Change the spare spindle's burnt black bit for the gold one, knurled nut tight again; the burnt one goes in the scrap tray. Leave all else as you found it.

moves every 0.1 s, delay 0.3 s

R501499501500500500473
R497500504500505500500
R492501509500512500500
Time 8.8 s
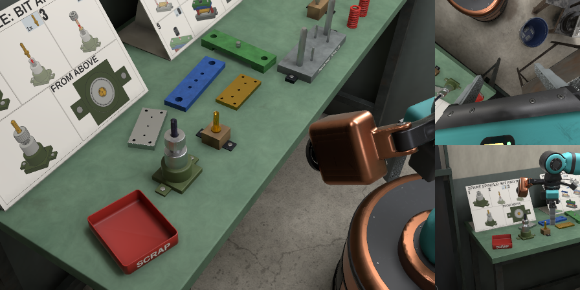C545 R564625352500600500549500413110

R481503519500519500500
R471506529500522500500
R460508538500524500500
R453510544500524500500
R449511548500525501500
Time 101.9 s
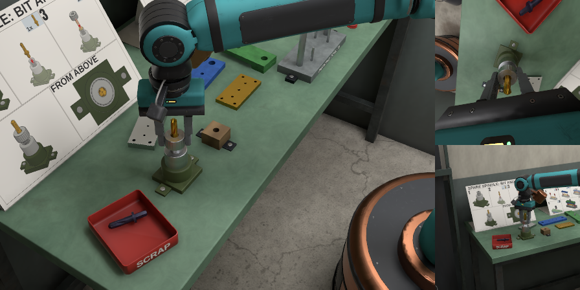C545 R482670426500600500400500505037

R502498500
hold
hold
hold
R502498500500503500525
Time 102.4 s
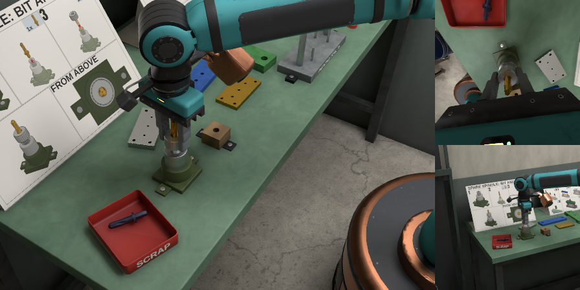C545 R482670426500600500422500563037

hold
hold
hold
R501498500
R501491500
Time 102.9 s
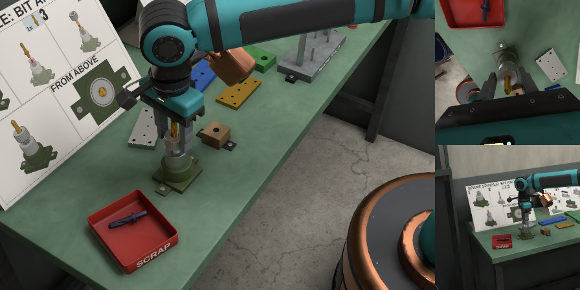C545 R482670426500600500424500564058

R501482500
R501465499500500503500
R501451499499500506500
R504442500499500511500
R509441501498500516500
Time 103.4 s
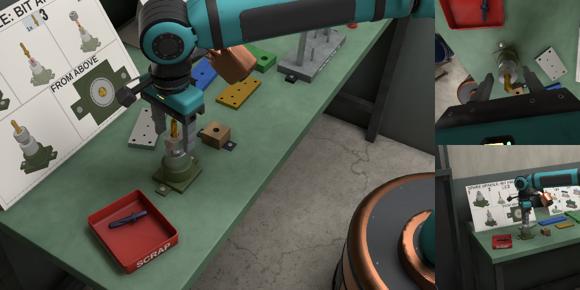C545 R482668426500600500424500565062

R521449502498500519500
R532457503498500521500
R536469503498500522500
R533478503497500522500
R524486502497500522500
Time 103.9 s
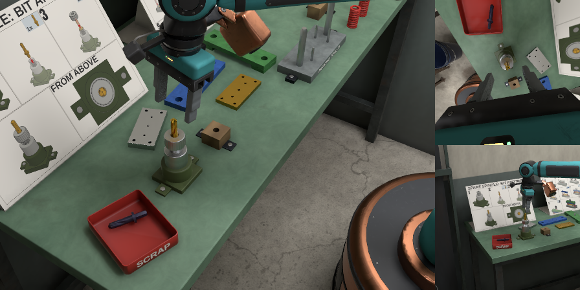C545 R484649427485599498425490566062

R516490501498500521500
R509494501499500515500
R505496500499500509500
hold
hold
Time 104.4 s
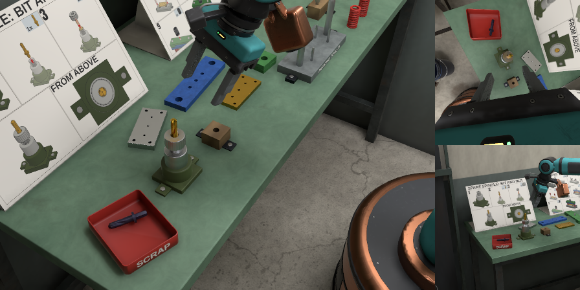C545 R495640428457590495431471566062

hold
hold
hold
hold
hold
